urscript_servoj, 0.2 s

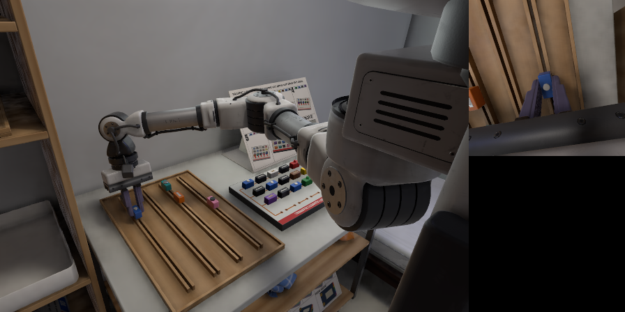R joints 27 89 -96 86 -81 90 -122, 745 159 44, -20 0 -98, -1 100 0, 17. Torso joints 595. Base. Camera 96 345 522, 70 -56 -45, -61 -79 2
servoj([0.4646, 1.5462, -1.6798, 1.4972, -1.4120, 1.5672, -2.1305])
rq_move(216)
set_torso([0.595])
set_base([0.000, 0.000, 0.0000])

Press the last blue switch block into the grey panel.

servoj([0.4900, 1.5909, -1.6406, 1.5261, -1.3709, 1.6067, -2.1150])
rq_move(255)
set_base([0.000, 0.000, -0.0002])
